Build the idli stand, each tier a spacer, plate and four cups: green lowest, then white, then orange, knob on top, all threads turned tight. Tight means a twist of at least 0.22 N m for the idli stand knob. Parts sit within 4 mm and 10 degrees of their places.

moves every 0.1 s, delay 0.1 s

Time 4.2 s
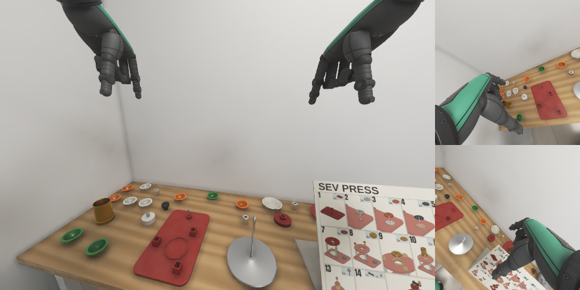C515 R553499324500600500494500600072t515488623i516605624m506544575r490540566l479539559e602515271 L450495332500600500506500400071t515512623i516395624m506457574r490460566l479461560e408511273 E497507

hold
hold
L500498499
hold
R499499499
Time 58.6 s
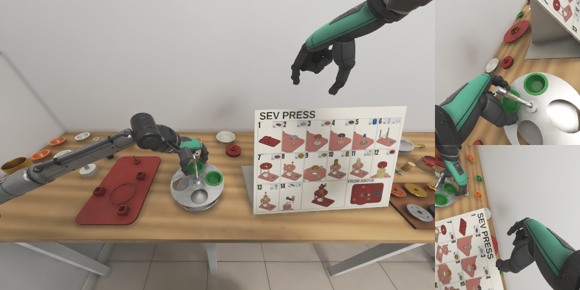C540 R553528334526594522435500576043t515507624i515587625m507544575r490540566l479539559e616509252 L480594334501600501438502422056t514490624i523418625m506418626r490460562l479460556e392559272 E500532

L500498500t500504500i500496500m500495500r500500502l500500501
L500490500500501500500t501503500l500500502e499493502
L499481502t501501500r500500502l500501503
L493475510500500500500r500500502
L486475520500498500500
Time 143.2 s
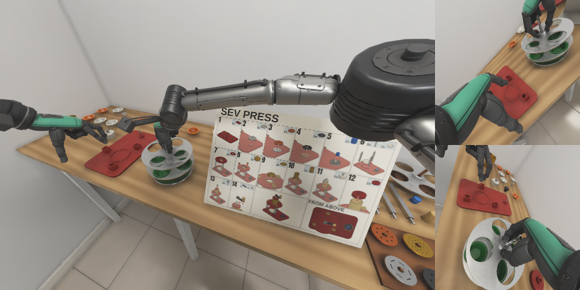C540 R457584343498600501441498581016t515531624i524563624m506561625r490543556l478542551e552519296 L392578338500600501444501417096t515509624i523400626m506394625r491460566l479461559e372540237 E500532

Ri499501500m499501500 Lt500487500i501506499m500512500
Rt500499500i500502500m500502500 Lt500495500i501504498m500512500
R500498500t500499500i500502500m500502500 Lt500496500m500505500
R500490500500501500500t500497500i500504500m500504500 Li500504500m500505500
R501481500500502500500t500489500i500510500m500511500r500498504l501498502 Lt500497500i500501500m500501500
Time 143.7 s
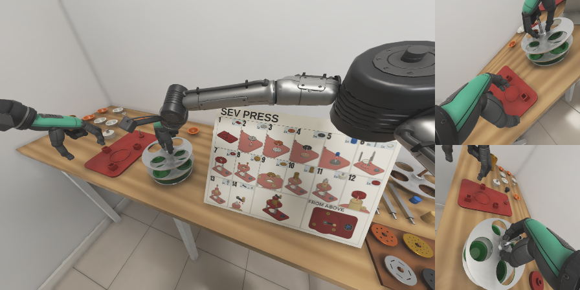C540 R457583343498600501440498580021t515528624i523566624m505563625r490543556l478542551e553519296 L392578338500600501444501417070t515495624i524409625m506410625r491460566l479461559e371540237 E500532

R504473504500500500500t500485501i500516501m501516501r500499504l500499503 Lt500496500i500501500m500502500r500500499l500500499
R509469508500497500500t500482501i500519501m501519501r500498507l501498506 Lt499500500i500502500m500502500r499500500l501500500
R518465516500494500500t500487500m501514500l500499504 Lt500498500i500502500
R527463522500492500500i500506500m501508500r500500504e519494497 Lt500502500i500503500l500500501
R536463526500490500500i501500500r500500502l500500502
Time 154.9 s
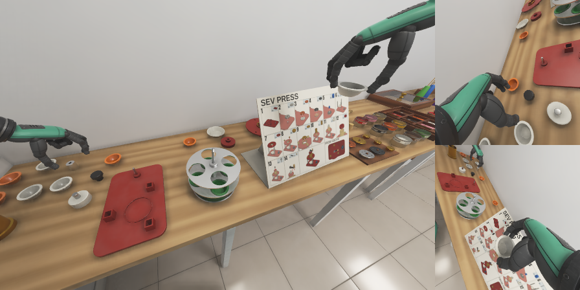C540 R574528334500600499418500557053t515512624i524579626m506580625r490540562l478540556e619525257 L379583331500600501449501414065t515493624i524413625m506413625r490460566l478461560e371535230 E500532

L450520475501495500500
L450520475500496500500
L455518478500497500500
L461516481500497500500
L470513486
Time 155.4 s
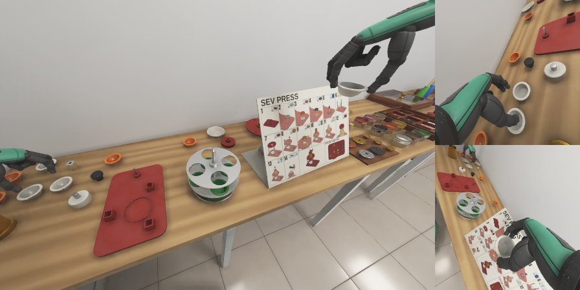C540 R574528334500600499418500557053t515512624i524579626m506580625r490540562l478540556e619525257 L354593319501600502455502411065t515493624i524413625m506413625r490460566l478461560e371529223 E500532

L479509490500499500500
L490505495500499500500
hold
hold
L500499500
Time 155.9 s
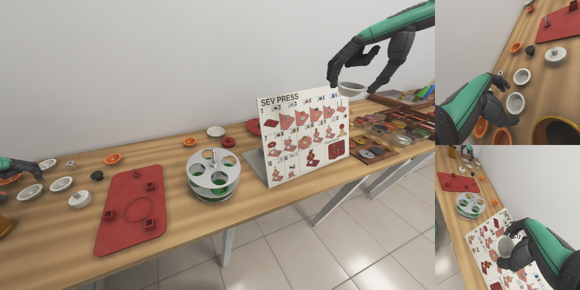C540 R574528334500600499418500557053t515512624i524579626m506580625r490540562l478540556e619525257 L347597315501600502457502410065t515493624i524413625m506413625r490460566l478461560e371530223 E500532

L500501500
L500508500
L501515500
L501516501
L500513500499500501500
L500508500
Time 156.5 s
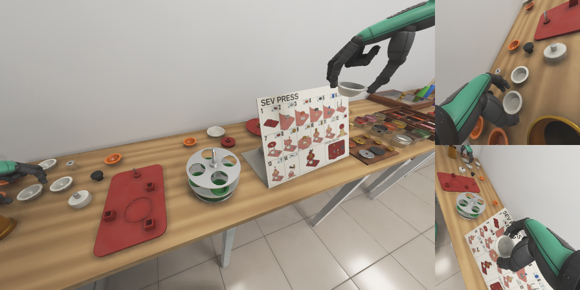C540 R574528334500600499418500557053t515512624i524579626m506580625r490540562l478540556e619525257 L347601316501600502457502410065t515493624i524413625m506413625r490460566l478461560e371531224 E500532

hold
hold
hold
hold
L500500500500502500500t500497500i500503500m500503500
Lt500491500i500508500m500508500
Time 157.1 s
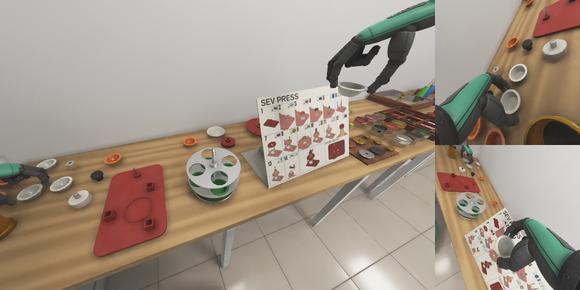C540 R574528334500600499418500557053t515512624i524579626m506580625r490540562l478540556e619525257 L347604316500600501457501410065t515493624i524413625m506413625r490460566l478461560e371532224 E500532

L500500500500502500500t500497500i500501500m500501500
Lt500496500i500501500m500501500r500500498l501500498
Lt500501500i500501500m500504500r501500500l501500500
Li500501500m500505500
Lm500505500r500500501
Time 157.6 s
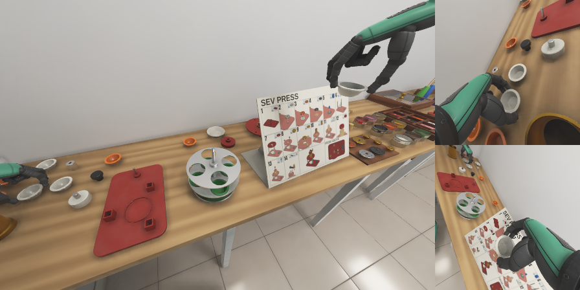C540 R574528334500600499418500557053t515512624i524579626m506580625r490540562l478540556e619525257 L347604316500600501454501411055t515489624i524418625m506419625r490460565l479461559e371533225 E500532

L501498500t500495500i500501500m500499500
L501488500500499500500r500500498l500500498
L503476501500497500500m500499500r500500497
L513464503i500502500m500502500l500500497
L526458507r500499498
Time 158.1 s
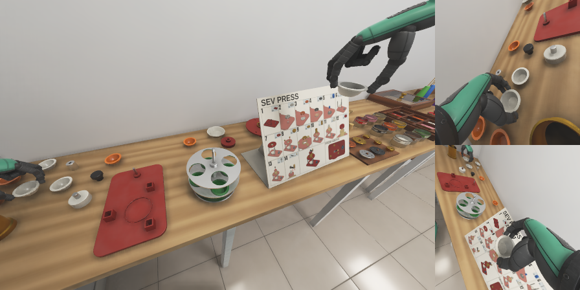C540 R574528334500600499418501557053t515512624i524579626m506580625r490540562l478540556e619525257 L348597316500600501457501410054t515487625i524418626m506418626r490460564l479461558e371531223 E500532

L540459511
L551464514r500499499
L559472515
L561478515
L563483514
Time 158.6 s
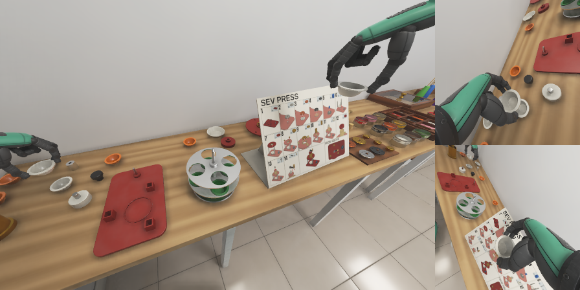C540 R574528334500600499418501557053t515512624i524579626m506580625r490540562l478540556e619525257 L372579322499600501457500410054t515487625i524418626m506419626r490459562l479461556e372525219 E500532

L564486513501500499500
L565488513
L566489512
L566491512500500499500
L565493511
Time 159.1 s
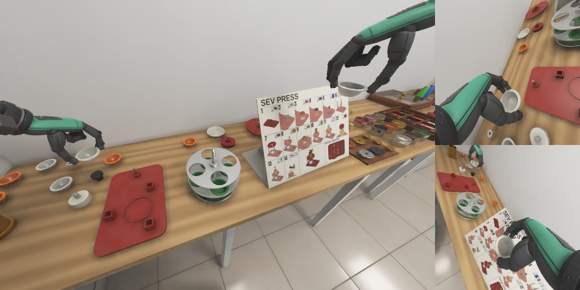C540 R574528334500600499418501557053t515512624i524579626m506580625r490540562l478540556e619525257 L405573329499600502457501410054t515487625i524418626m506419626r490459562l479461556e371529226 E500532

L565495511e506544544
L566495510
L567496509
L567498508501500499500
L567500508
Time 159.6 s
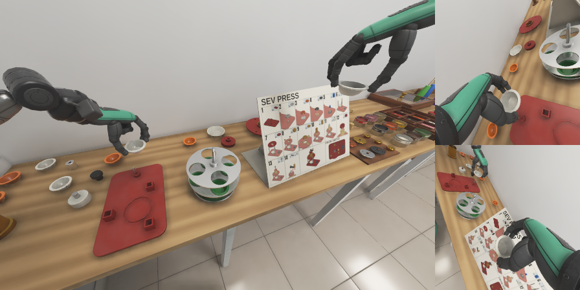C540 R574527334500600499418501557053t515512624i524579626m506580625r490540562l478540556e619524257 L440570334500600501457501410054t515487625i524418626m506419626r490459562l479461556e376550249 E500532

L567502507
L567503506
L566505506
L562506505
L556507504
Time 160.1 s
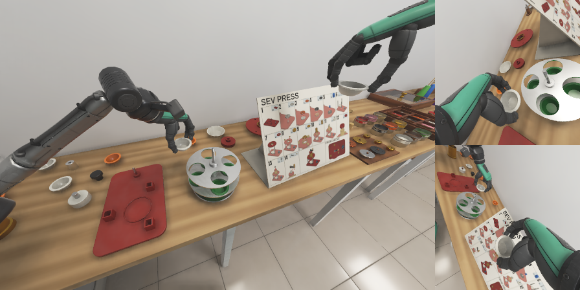C540 R574527334500600499418501557053t515512624i524579626m506580625r490540562l478540556e619524257 L474572338501600502457502410054t515487625i524418626m506419626r490459562l479461556e395560274 E500532

L543506502
L529506501
L514503500
L505501500e502497501
hold
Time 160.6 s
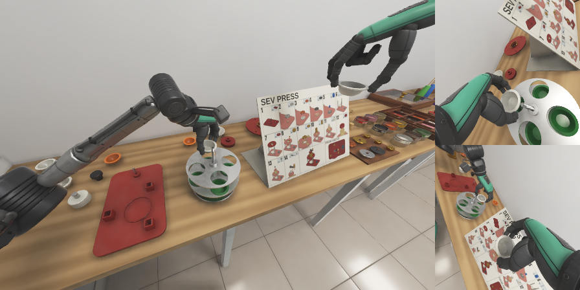C540 R574527334500600499418500557053t515512624i524579626m506580625r490540562l478540556e619524257 L491575339501600502457502410054t515487625i524418626m506419626r490459562l479461556e409563284 E500532

hold
L499509500
L500517502
L500519502
L499513501
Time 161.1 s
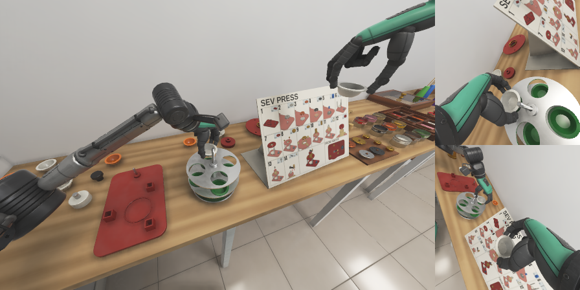C540 R574528334500600499418500557053t515512624i524579626m506580625r490540562l478540556e619525257 L491580340501600502457502410054t515487625i524418626m506419626r490459562l479461556e408564283 E500532

L499507500
hold
hold
hold
L500499500499499500500t500498500i500501500
L500499500500498500500t500499500i500500501m500501500
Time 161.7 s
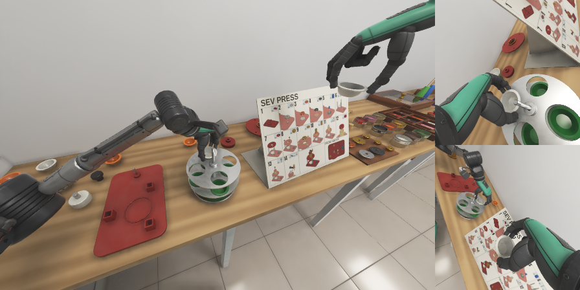C540 R574528334500600499418500557053t515512624i524579626m506580625r490540562l478540556e619525257 L491583340501600502457502410054t515487625i524418626m506419626r490459562l479461556e408565282 E500532

L500499500500498500500t500501500i500499500m500499500
Lt500502500i500498500m500498500
Lt500503500i500497499m500497500
L500498500t500503500i500497500m500497500
L500489500500501500500t500504500i500497500m500496500r500500502l500500501
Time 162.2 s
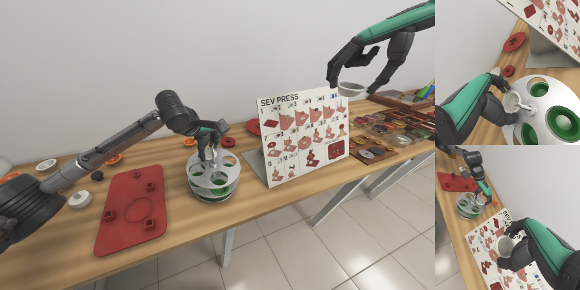C540 R574528334500600499418500557053t515512624i524579626m506580625r490540562l478540556e619525257 L491582340501600502459502409058t515490625i524416625m506416626r490459562l479461556e408565283 E500532

L497479500l500500502
L486473500500496500500
L473472501500490500500r500500502l500500502
L456478502500485501500
L443486503500482501500
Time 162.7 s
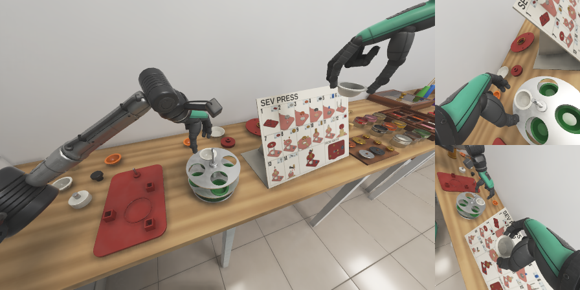C540 R574528334500600499418500557053t515512624i524579626m506580625r490540562l478540556e619525257 L483571341501600502467502406064t515493625i524414626m506413626r490459565l478461559e406561283 E500532

L435494503500481500500r500501501
L433499503500480500500e465492471
L434503502500480501500
L434506502500480501500
L435508502499481501500
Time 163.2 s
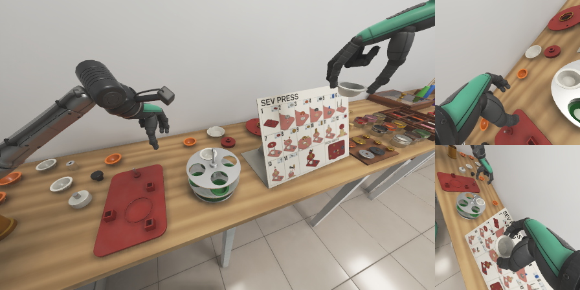C540 R574528334500600499418500557053t515512624i524579626m506580625r490540562l478540556e619525257 L450570342500600502501502400065t515493625i524414626m506413626r490460566l478461559e390557270 E500532

L434509503499481500500
L434510503500481500500
L434511502500481501500
L435511502500481501500
L436512502500481501500e488485477
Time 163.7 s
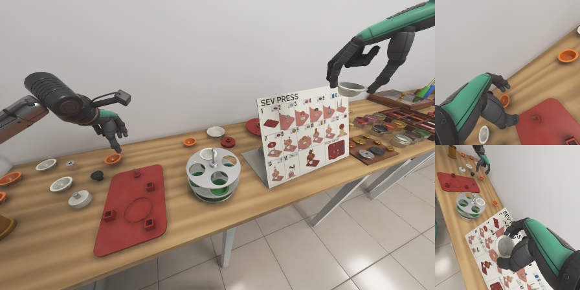C540 R574528334500600499418500557053t515512624i524579626m506580625r490540562l478540556e619525257 L415575343499600502535502406065t515493625i524414626m506413626r490460566l478461559e378553253 E500532

L435513502500481501500
L435513502500481501500
L435513502501481500500
L436514502501481500500
L436515501500481501500
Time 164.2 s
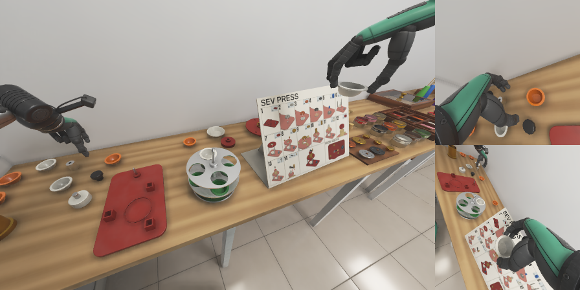C540 R574528334500600499418500557053t515512624i524579626m506580625r490540562l478540556e619525257 L381581344499600502565502424065t515493625i524414626m506413626r490460566l478461559e374547244 E500532

L436516502500481501500
L436517502500481501500
L437518502500482501500
L441517502500483501500
L448517502500484500500
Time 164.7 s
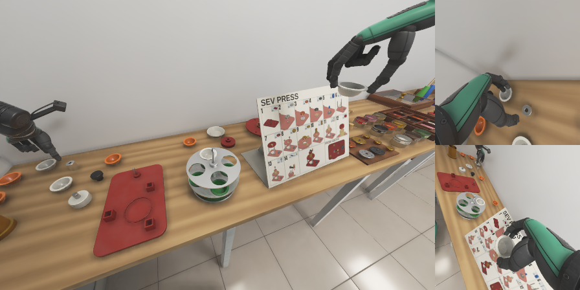C540 R574528334500600499418500557053t515512624i524579626m506580625r490540562l478540556e619525257 L348590345498600500586502449065t515493625i524414626m506413626r490460566l478461559e375550245 E500532

L461514502500487501500
L474510501500490501500
L488505501
L497501501
hold
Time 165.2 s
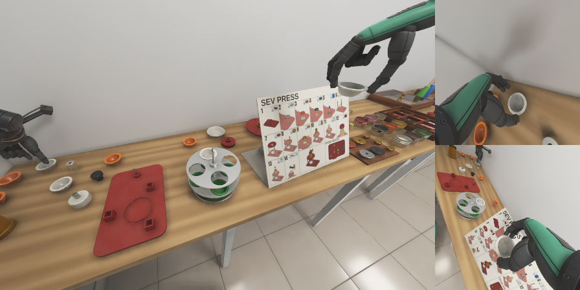C540 R574528334500600499418500557053t515512624i524579626m506580625r490540562l478540556e619525257 L332596345498600500594502465065t515493625i524414626m506413626r490460566l478461559e378554253 E500532

hold
hold
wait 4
L500509501501500500500
L500518501e500502499
L501521500
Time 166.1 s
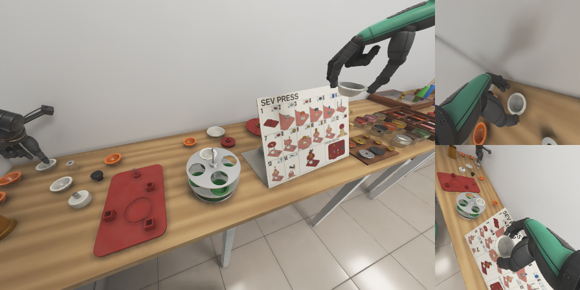C540 R574528334500600499418500557053t515512624i524579626m506580625r490540562l478540556e619525257 L333597345498600501594502465065t515493625i524414626m506413626r490460566l478461559e378554253 E500532

L500516500
L500509500500500499500
hold
hold
hold
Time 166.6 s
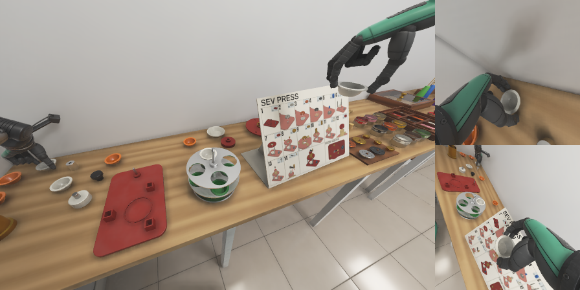C540 R574528334500600499418500557053t515512624i524579626m506580625r490540562l478540556e619525257 L333604346499600501594502465065t515493625i524414626m506413626r490460566l478461559e379556253 E500532

hold
L500500500500501500500t500495500i500505500m500506500
L500500499500502500500t500490500i500510500m500511500
L500500499t500497500i499501500m500502500r500500499
Li500501500m500501500r499500500
Lt500498500i499501500m500502499r500500499
Lr500499498l501500498
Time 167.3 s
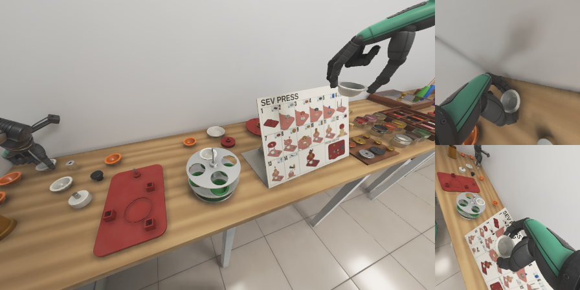C540 R574528334500600499418500557053t515512624i524579626m506580625r490540562l478540556e619525257 L333604345499600501593502463056t515489625i524418626m506418626r490460566l478461559e378555253 E500532

hold
L500498500r500500497l500500498
L501489499r500500498l500500498
L504479499
L514469497500503500500
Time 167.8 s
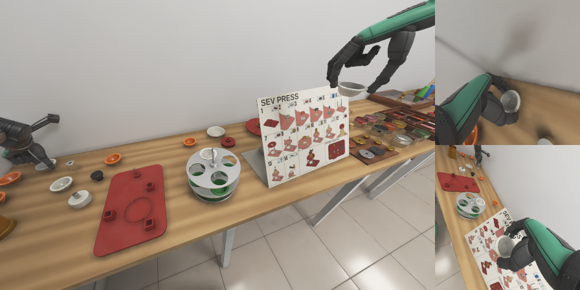C540 R574528334500600499418501557053t515512624i524579626m506580625r490540562l478540556e619525257 L333602345499600501593502463054t515489625i523419626m506420625r490460563l479460557e378555253 E500532

L527464495500507500500
L542466492500510500500
L552470491500513500500
L558476490500514500500
L560479490500515499500
